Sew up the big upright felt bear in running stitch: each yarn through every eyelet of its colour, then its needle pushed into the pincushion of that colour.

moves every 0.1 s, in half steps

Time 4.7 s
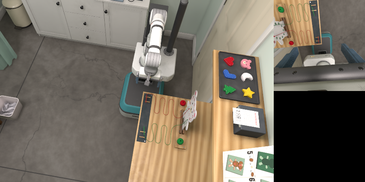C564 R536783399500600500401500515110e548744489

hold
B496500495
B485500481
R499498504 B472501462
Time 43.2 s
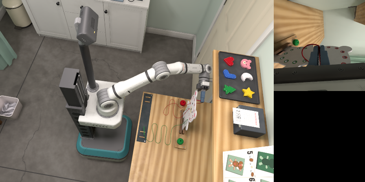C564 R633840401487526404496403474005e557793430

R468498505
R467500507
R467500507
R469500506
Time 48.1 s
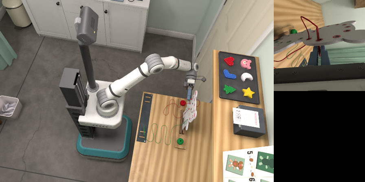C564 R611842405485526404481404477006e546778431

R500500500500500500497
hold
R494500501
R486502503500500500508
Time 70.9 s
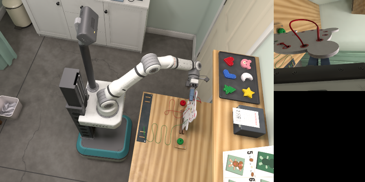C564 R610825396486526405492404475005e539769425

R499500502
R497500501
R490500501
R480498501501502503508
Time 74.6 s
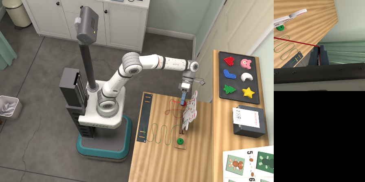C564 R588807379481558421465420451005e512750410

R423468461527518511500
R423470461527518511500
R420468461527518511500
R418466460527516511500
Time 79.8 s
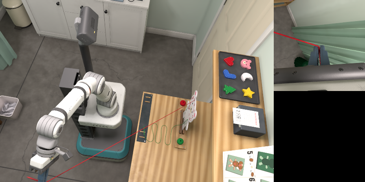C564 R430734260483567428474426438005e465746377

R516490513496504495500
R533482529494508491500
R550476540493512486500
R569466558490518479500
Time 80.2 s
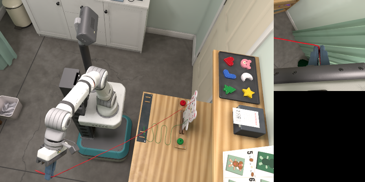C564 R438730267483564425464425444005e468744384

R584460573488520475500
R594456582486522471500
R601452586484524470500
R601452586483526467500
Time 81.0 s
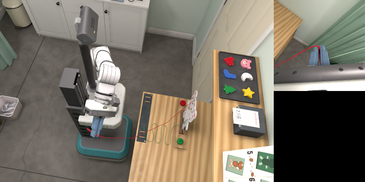C564 R480710303480554418420442482005e471743414

R594454579486522471500
R594462579487522472500
R595470580488522471500
R599490583494520469500
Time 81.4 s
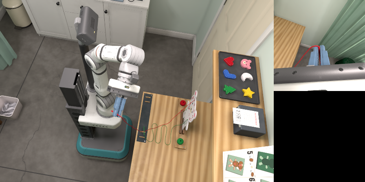C564 R499703320477550416409460500005e466743411

R601516586504516469500
R599548585514510471500
R593576584523504472500
R588596580527500474500
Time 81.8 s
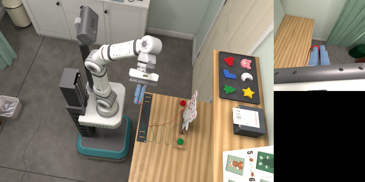C564 R519714338484562423402479504005e466742406

R585602581529498474500
R587604579531498475500
R587604579531498475500
R587604579531498475500
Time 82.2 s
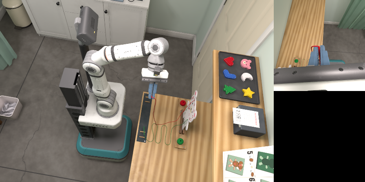C564 R536735354497577437400496500005e463743405

R585602581532498473500
R587602582532498473500
R587602582531496475500
R587602582531496475500
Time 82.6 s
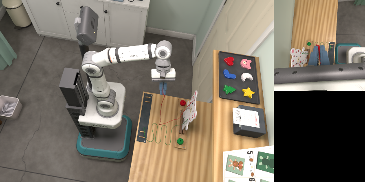C564 R553756371513588454401515500005e461743404

R587600582531498475500
R587598579532500473500
R584598575534504474500
R569592558538516479500
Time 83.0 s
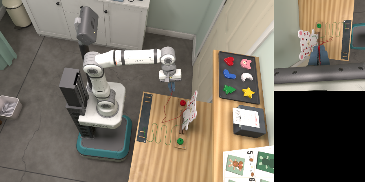C564 R570776387528592473405531508005e463743403

R553582535544532488500
R534566506550550497500
R515552481556562506500
R502542468557570512500
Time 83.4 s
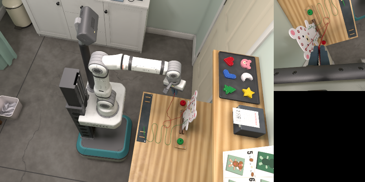C564 R576789388523597499417520552005e470742404

R502536465557574516500
R511534476554576519500
R524536492552576523500
R540542512549576523500
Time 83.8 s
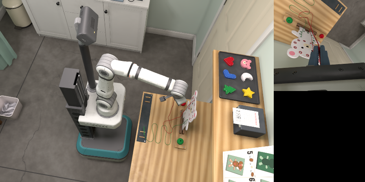C564 R579796384515595527458482589005e481742401

R557546530548576522500
R563554539543570522500
R560562535536560519500
R548568525526542512500
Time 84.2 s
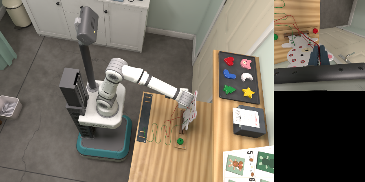C564 R592808391519587545506453588005e493744396

R532568514513522506500
R518566505506508502500
R514564500
R511554498
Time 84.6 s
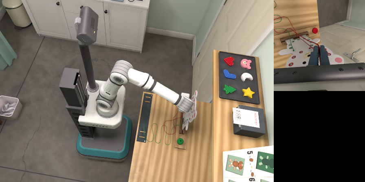C564 R596822392520585548513449585005e499746394

R506540499
R503522499
hold
hold
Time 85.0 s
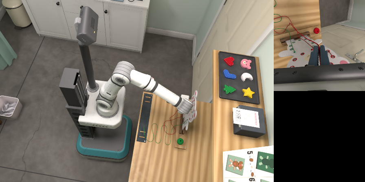C564 R597826392520585548512449585005e501746393

hold
hold
hold
hold
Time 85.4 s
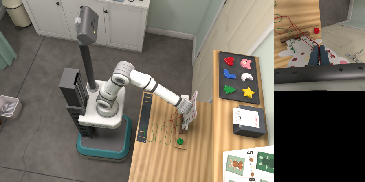C564 R597826392520585548512449585005e501746393

hold
hold
hold
hold
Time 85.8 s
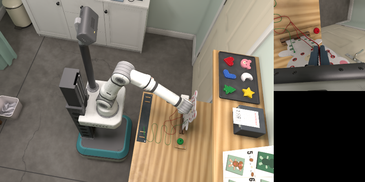C564 R597826392520585548512449585005e501746393

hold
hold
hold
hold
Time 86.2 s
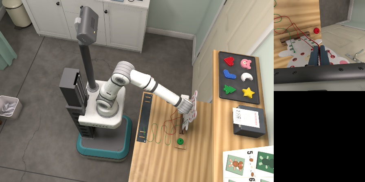C564 R597826392520585548512449585005e501746393

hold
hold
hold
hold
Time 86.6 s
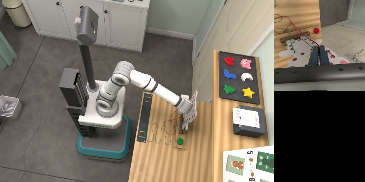C564 R597826392520585548512449585005e501746393

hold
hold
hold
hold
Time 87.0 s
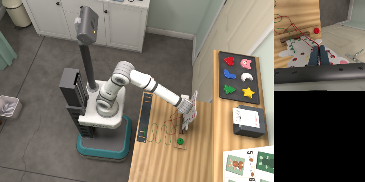C564 R597826392520585548512449585005e501746393

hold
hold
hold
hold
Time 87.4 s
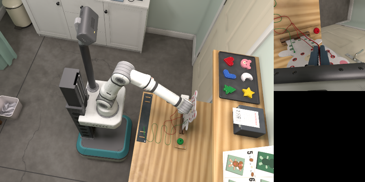C564 R597826392520585548512449585005e501746393

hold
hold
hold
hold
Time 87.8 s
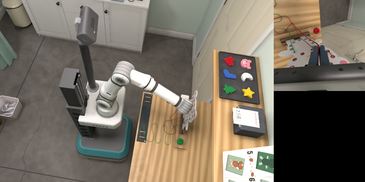C564 R597826392520585548512449585005e501746393

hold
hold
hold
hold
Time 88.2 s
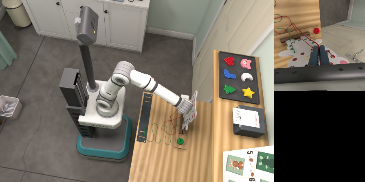C564 R597826392520585548512449585005e501746393

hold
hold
R507498500498502499500
R517498499497502501500
R527498496
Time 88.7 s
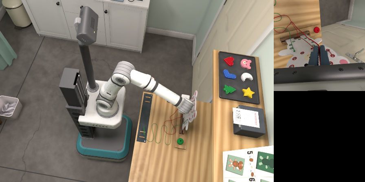C564 R598826392521586547513450586005e502747393

R532496492
R533496493
R533496493
R533496493
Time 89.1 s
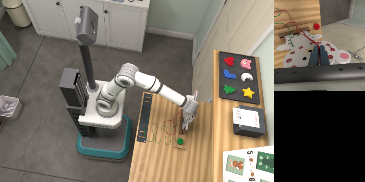C564 R605825391520586547513450586005e508749391

R533496493
R528496494
R522498496500500500526
hold
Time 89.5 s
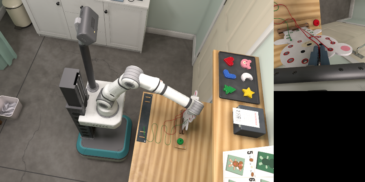C564 R611825389520586547513450586005e513751390

R504500501
hold
hold
hold
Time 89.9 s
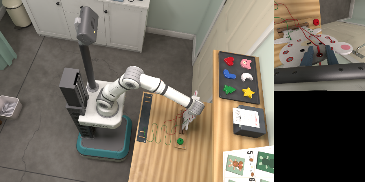C564 R612825389520586547513450586031e514751390

R498498499
R497490493
R493482488501500498500
R490476479508500496500
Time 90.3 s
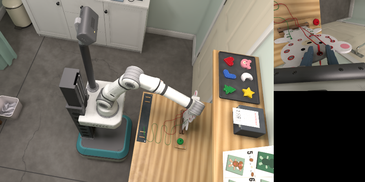C564 R611823388521586547513450586031e513751390

R487476469518500495500
R481482456534502492500
R476488446548502486500
R469490434558502481500
